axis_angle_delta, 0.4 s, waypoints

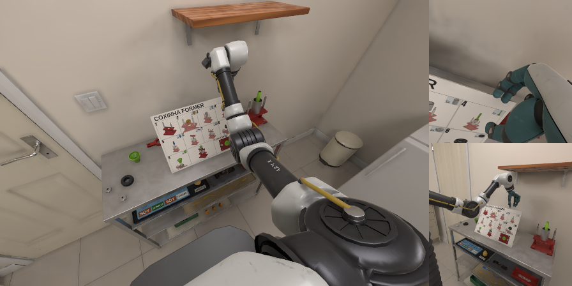R 639 -378 312, -2 0 -100, 96 -27 -2, 36, tips 15 21 125, 24 73 126, 6 73 125, -10 40 66, -22 39 59. Base. Head -27 48. Camera 63 -41 698, 59 -30 -75, -45 -89 0

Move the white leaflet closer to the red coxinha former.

position: 4.1 12.4 -1.5; rotation: 0.05 0.43 0.90 17.6; gripper: 3.6; thumb: 0.0 -0.1 0.0; index: -0.1 0.0 -0.1; middle: 0.0 0.0 0.0; ring: 0.0 0.0 0.0; little: 0.1 0.0 -0.1
base: 0.0 0.0 0.0
